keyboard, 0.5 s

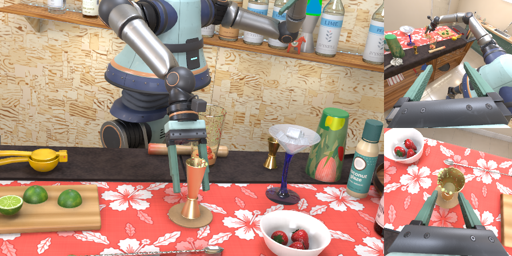R 49 512 926, 19 80 -57, -95 0 -31, 52. L 268 223 1620, -57 45 -69, -82 -32 47, 80. Camera 576, 4 38 92, 100 -10 0

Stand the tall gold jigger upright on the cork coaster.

R> a14 r72 w42
